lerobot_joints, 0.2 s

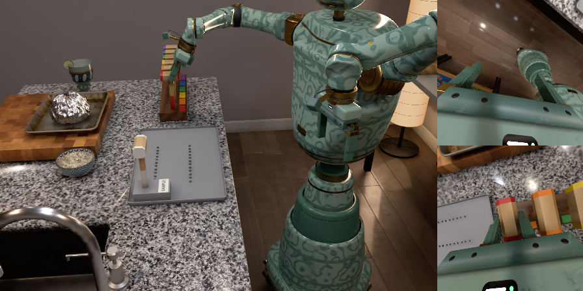R joints 94 70 -86 113 94 -94 88, 514 -383 189, 48 -14 -87, -27 -96 0, 34. L joints 18 135 -13 127 153 -81 41, 297 402 273, 0 0 -100, 0 -100 0, 110. Torso joints 385. Base. Camera 870 1189 837, -28 -81 -52, -94 34 -2
{"right_j1.pos": 94.2, "right_j2.pos": 70.4, "right_j3.pos": -85.6, "right_j4.pos": 112.8, "right_j5.pos": 93.6, "right_j6.pos": -93.7, "right_j7.pos": 88.3, "right_grip.pos": 31, "left_j1.pos": 18.1, "left_j2.pos": 135.2, "left_j3.pos": -13.4, "left_j4.pos": 126.9, "left_j5.pos": 152.7, "left_j6.pos": -81.4, "left_j7.pos": 41.4, "left_grip.pos": 100, "t1.pos": 385.1, "forward.pos": 0.0, "left.pos": 0.0, "turn_left.pos": 0.0}

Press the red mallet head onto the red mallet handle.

{"right_j1.pos": 94.8, "right_j2.pos": 70.3, "right_j3.pos": -85.2, "right_j4.pos": 112.7, "right_j5.pos": 94.7, "right_j6.pos": -94.7, "right_j7.pos": 88.4, "right_grip.pos": 21, "left_j1.pos": 18.1, "left_j2.pos": 135.2, "left_j3.pos": -13.5, "left_j4.pos": 126.9, "left_j5.pos": 152.7, "left_j6.pos": -81.4, "left_j7.pos": 41.4, "left_grip.pos": 100, "t1.pos": 385.4, "forward.pos": 0.0, "left.pos": -0.1, "turn_left.pos": 0.0}
